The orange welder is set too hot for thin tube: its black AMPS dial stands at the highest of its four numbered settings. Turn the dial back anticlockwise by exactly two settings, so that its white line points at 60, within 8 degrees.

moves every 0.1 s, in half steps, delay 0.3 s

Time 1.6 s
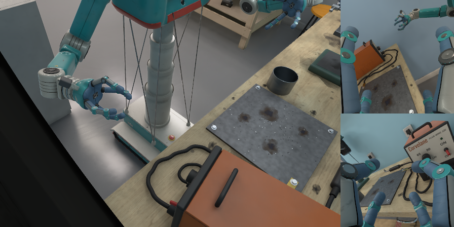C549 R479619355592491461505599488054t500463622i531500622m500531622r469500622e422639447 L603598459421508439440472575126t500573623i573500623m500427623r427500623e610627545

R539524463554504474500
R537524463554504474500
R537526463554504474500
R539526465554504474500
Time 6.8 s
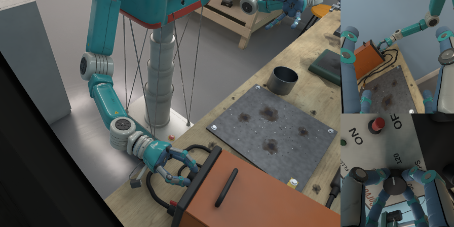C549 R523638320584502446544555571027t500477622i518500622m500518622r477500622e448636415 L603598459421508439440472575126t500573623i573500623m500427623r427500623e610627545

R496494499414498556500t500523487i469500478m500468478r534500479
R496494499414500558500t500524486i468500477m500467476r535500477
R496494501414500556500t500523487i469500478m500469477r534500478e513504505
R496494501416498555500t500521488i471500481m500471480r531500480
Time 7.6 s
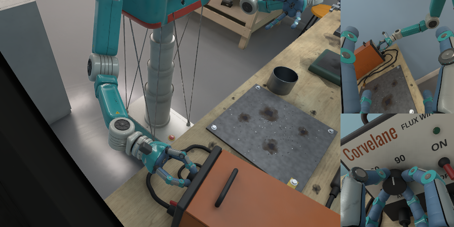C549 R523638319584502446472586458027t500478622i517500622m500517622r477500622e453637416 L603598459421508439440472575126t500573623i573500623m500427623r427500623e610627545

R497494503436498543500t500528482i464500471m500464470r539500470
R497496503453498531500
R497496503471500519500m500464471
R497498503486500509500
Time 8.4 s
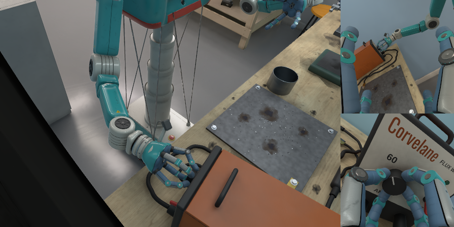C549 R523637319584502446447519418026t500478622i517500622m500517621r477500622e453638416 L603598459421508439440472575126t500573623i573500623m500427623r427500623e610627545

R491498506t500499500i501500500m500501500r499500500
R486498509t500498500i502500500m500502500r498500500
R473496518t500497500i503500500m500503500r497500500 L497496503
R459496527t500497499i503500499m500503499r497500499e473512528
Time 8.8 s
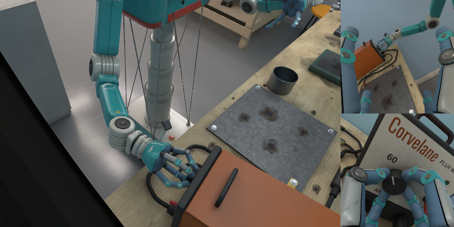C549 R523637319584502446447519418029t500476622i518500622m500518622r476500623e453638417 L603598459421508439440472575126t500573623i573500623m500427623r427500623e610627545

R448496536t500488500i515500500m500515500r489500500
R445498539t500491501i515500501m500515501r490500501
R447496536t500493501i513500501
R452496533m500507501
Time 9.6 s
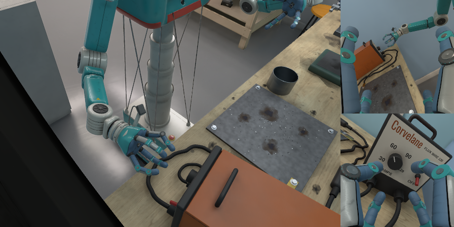C549 R505637331584502446447520418058t500464623i535500623m500535623r464500623e439641429 L603598459421508439440472575126t500573623i573500623m500427623r427500623e610627545

hold
hold
hold
hold
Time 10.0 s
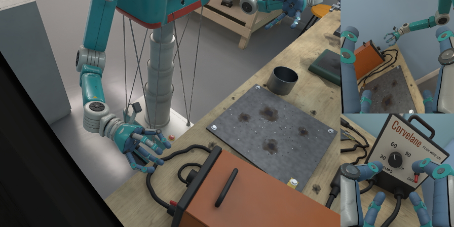C549 R504637331584502446447520418059t500464623i536500623m500536623r464500623e439641430 L603598459421508439440472575126t500573623i573500623m500427623r427500623e610627545

hold
hold
hold
hold
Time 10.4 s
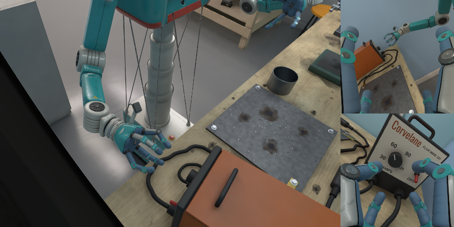C549 R504637331584502446447520418059t500464623i536500623m500536623r464500623e439641430 L603598459421508439440472575126t500573623i573500623m500427623r427500623e610627545

hold
hold
hold
hold
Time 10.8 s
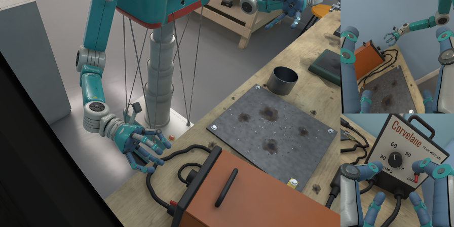C549 R504637331584502446447520418059t500464623i536500623m500536623r464500623e439641430 L603598459421508439440472575126t500573623i573500623m500427623r427500623e610627545

hold
hold
hold
hold
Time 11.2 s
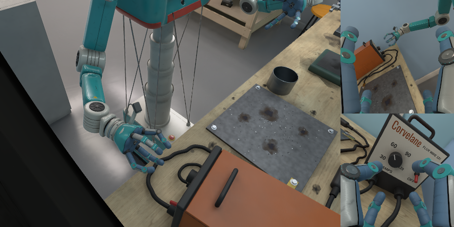C549 R504637331584502446447520418059t500464623i536500623m500536623r464500623e439641430 L603598459421508439440472575126t500573623i573500623m500427623r427500623e610627545

done
